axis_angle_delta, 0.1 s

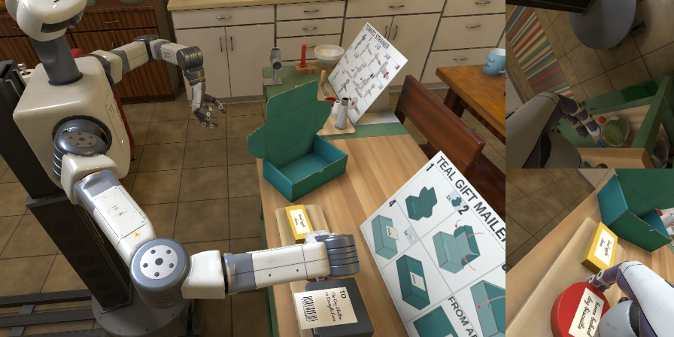R 549 -470 35, 7 -2 -100, 19 98 0, 81, tips 15 -1 125, 24 97 127, 6 93 125, -10 40 63, -21 39 57. L 438 138 124, 69 -32 -65, 72 35 60, 41, tips 15 -19 124, 24 -75 125, 6 -74 125, -10 -40 66, -21 -39 60. Base. Camera 294 -867 763, 19 72 -66, 96 -29 -4

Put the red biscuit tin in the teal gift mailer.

right position: 0.1 0.0 1.6; gripper: 6.6; thumb: 0.0 1.7 0.2; index: 0.0 -0.4 0.1; middle: 0.0 -1.2 -0.1; ring: 0.0 0.0 -0.3; little: 0.0 0.0 -0.2
left position: 0.0 0.0 0.0; gripper: 4.0; middle: 0.0 0.0 0.0; ring: 0.0 0.0 0.0; little: 0.0 0.0 0.0
base: 0.0 0.0 0.0
